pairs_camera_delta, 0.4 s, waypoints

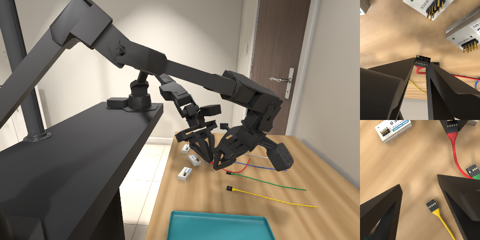R 108 116 508, -34 77 54, 65 -22 73, 37. L 90 115 593, 40 89 -20, 76 -21 61, 13. Camera 337, 0 -95 -32

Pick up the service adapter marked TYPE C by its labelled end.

R: position x=+0 y=+1 z=-2 | L: position x=+2 y=+29 z=-5 rotation rx=-1.3 ry=+0.4 rz=-0.6 grip=-4
